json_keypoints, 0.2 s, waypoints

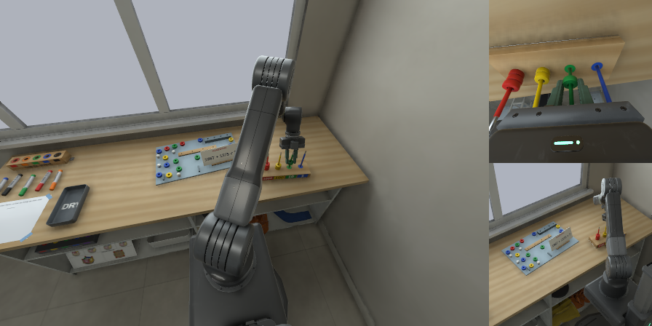R 457 -364 80, -42 5 -90, -11 -99 0, 27. Base. Head -11 49. Camera -91 -18 764, 64 -13 -76, -20 -98 0
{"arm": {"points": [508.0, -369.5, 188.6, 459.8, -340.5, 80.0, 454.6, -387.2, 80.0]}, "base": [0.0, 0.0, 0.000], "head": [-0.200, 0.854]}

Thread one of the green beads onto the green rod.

{"arm": {"points": [507.7, -370.0, 164.7, 458.2, -354.5, 56.0, 456.0, -374.5, 56.0]}}
